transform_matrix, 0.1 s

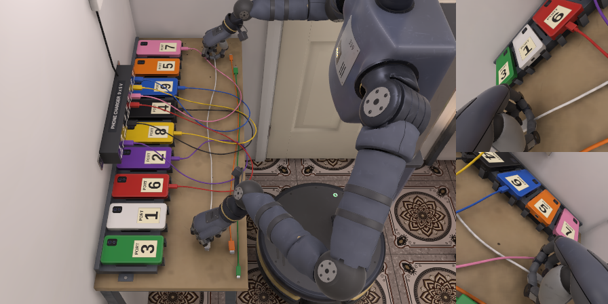R 448 -421 13, 1 0 -100, 99 14 1, 0, tips 18 40 107, 19 53 108, 7 44 64, -9 41 57, -22 41 51. L 447 282 14, -1 16 -99, -100 -8 0, 0, tips 18 -42 106, 19 -54 107, 6 -43 65, -10 -41 58, -21 -40 52. Base. Camera 392 792 1144, 0 -58 -82, -100 -1 0
right matrix: -0.144 0.990 0.010 0.448 0.990 0.144 0.002 -0.421 0.001 0.010 -1.000 0.013; gripper: 0.000; thumb: 0.018 0.040 0.107; index: 0.019 0.053 0.108; middle: 0.007 0.044 0.064; ring: -0.009 0.041 0.057; little: -0.022 0.041 0.051
left matrix: 0.074 -0.997 -0.012 0.447 -0.985 -0.075 0.157 0.282 -0.157 0.000 -0.988 0.014; gripper: 0.000; thumb: 0.018 -0.042 0.106; index: 0.019 -0.054 0.107; middle: 0.006 -0.043 0.065; ring: -0.010 -0.041 0.058; little: -0.021 -0.040 0.052
base: 0.000 0.000 0.000

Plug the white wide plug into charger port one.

right matrix: -0.143 0.990 0.008 0.447 0.990 0.143 0.003 -0.421 0.002 0.008 -1.000 0.017; thumb: 0.019 0.050 0.101; index: 0.021 0.043 0.102; middle: 0.007 0.045 0.062; ring: -0.010 0.042 0.056; little: -0.021 0.042 0.050
left matrix: 0.071 -0.997 -0.013 0.447 -0.985 -0.072 0.159 0.281 -0.160 0.001 -0.987 0.018; thumb: 0.019 -0.051 0.100; index: 0.021 -0.045 0.102; middle: 0.006 -0.044 0.063; ring: -0.010 -0.042 0.056; little: -0.021 -0.041 0.051
